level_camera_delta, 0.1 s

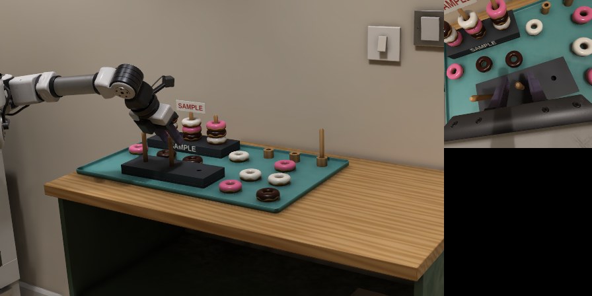R -153 523 1803, 38 79 49, 78 1 -62, 36. Camera 624, -1 29 96, 100 5 0

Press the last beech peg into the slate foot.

R508460500500501500500
